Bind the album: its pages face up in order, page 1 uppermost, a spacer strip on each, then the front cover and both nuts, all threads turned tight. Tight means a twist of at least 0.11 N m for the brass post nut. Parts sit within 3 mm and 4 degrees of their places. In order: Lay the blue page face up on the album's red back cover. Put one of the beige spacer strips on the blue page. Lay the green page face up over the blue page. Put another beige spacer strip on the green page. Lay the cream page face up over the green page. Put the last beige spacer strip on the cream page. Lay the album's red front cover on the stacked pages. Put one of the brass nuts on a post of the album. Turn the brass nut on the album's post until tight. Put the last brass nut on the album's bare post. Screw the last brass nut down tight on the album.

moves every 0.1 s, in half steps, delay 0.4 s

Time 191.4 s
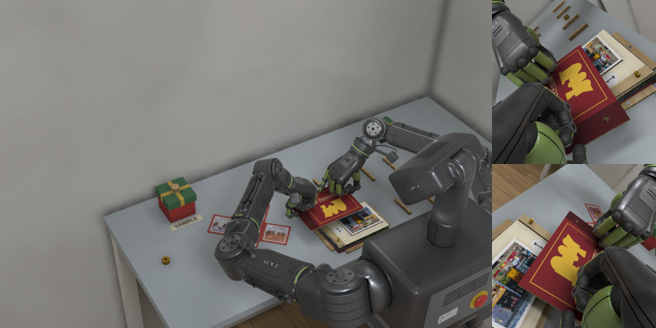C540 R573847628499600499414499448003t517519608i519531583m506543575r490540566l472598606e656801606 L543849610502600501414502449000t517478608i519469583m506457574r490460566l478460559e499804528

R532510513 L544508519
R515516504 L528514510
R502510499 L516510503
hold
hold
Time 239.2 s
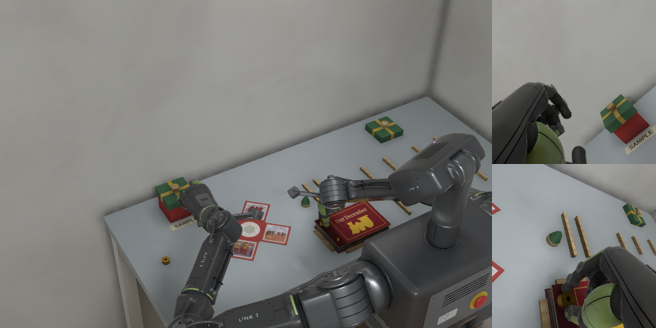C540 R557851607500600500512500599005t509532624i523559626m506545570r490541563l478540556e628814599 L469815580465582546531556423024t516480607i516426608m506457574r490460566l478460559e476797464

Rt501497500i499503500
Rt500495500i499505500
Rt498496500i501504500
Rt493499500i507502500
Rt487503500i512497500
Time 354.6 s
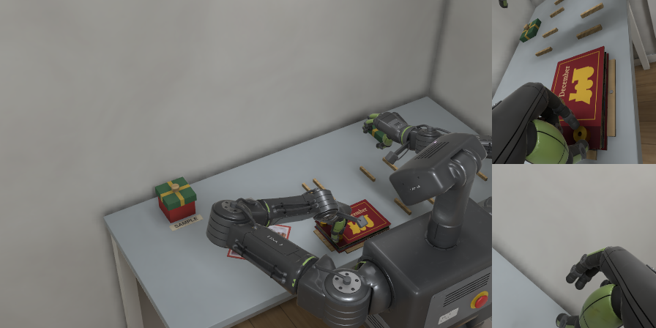C540 R594813654478582553448444564040t514519625i524575625m506575626r490540566l479540559e693783595 L566852591500600501452500412007t515469623i516438623m507455569r490459562l479459556e494779529

Lt500483496i504512496
Lt501483497i502512497
Li500512496
Lt504486497i499511496
Lt496504501i504497501
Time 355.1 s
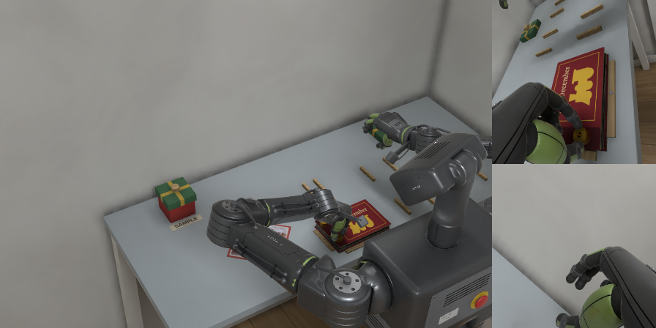C540 R594813654478582553448444564040t514519625i524575625m506575626r490540566l479540559e693783595 L566851591500600501452500412002t508466623i522441624m507455569r490459562l479459556e494778529

Lt494507501i506495501
Lt495509501i505493501
Lt500511501i499493500
Lt508509500i491492500
Lt514507500i487493500
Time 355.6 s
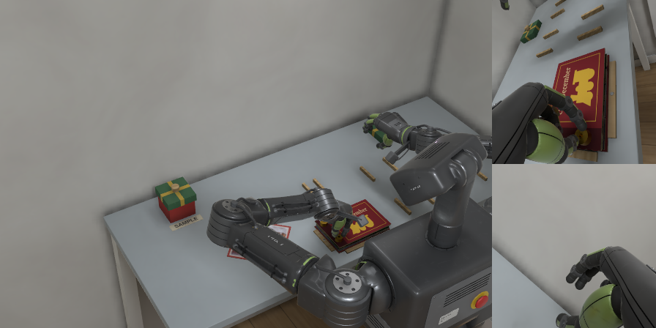C540 R594813654478582553448444564040t514519625i524575625m506575626r490540566l479540559e693783595 L566851591500600501452501413000t505457622i527445623m507455569r490459562l479459556e494778529

Lt512503500i489497500
Lt507497500i494504500
Lt503490498i499511498
Lt502485497i502515497
Lt498486497i502513497
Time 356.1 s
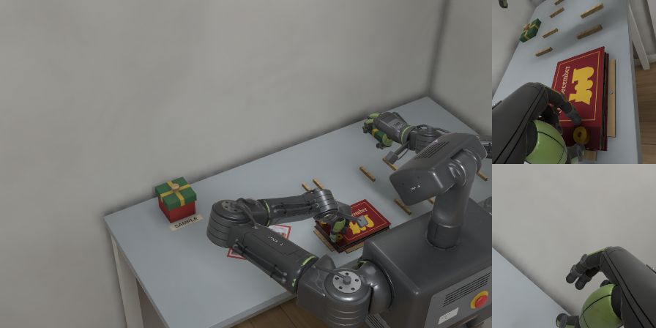C540 R594813654478582553448444564040t514519625i524575625m506575626r490540566l479540559e693783595 L566852591500600500452500412012t512471623i519433624m507455569r490459562l479459556e494779529

hold
Lt498487496i503512496
Lt498486496i504512496
Lt498485496i504512496
Lt498484496i503512496
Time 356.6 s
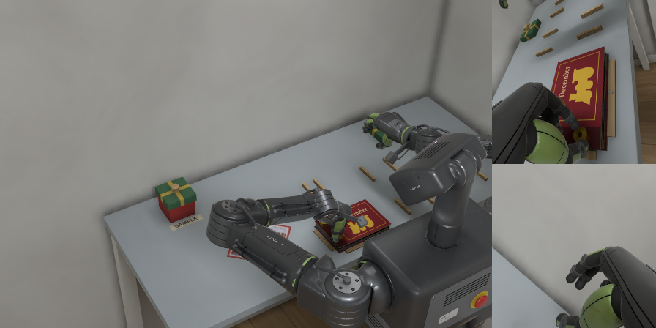C540 R594813654478582553448444564040t514519625i524575625m506575626r490540566l479540559e693783595 L566851591500600501452500412006t515468624i516439624m507455569r490459562l479459556e494778529

Lt499484496i502512496
Lt501487497i502510497
hold
Lt496503501i504498501
Lt495506501i505495501
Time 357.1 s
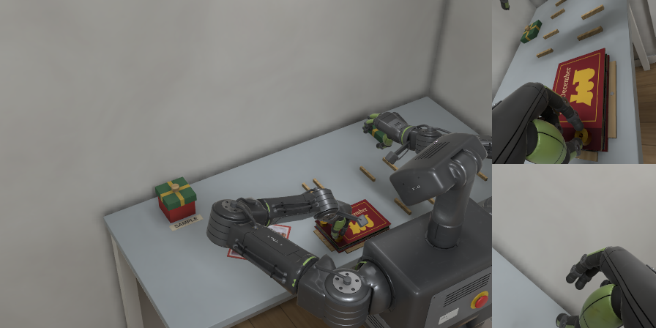C540 R594813654478582553448444564040t514519625i524575625m506575626r490540566l479540559e693783595 L566851591500600501452501412000t508460622i522444623m507455569r490459562l479459556e494778529

Lt493508501i505493501
Lt497509501i501493500
Lt505508501i494493500
Lt513508500i489493500
Lt514505500i487495500
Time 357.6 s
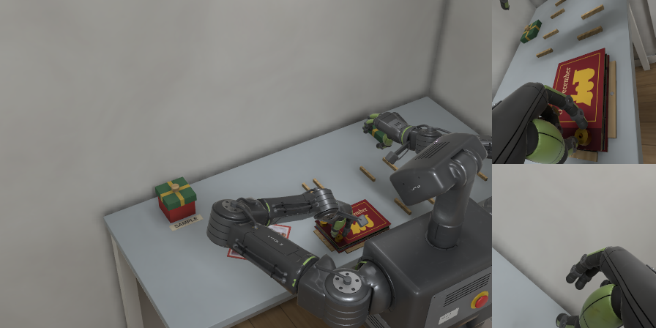C540 R594813654478582553448444564040t514519625i524575625m506575626r490540566l479540559e693783595 L566852591500600500452500412000t502462623i529441624m507455569r490459562l479459556e494778529

Lt510500499i492500500
Lt504493499i497508499
Lt501487497i501514497
Lt501485497i502514497
Lt498487497i502512497
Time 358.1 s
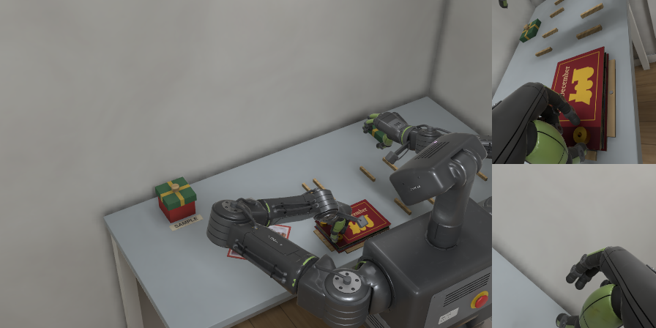C540 R594813654478582553448444564040t514519625i524575625m506575626r490540566l479540559e693783595 L566852591500600501452500412012t516471623i516433624m507455569r490459562l479459556e494779529

Lt498487496i503512496
Lt497486496
Lt498486496i503510496
Lt498490498i503508498
Lt499489498i504509498
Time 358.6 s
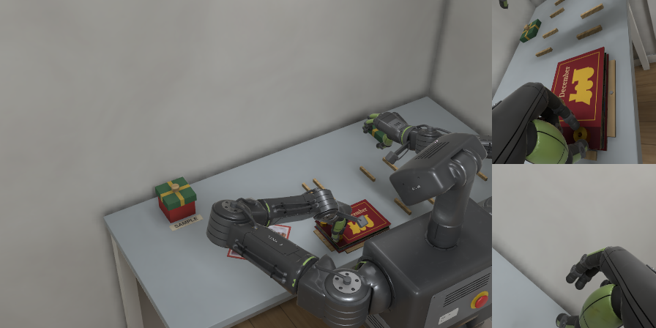C540 R594813654478582553448444564040t514519625i524575625m506575626r490540566l479540559e693783595 L566851591500600501452500413004t514467623i517441623m507455569r490459562l479459556e494778529

Lt499489498i503510497
Lt500489498i501510497
hold
Lt495505501i504496501
Lt494508501i506493501
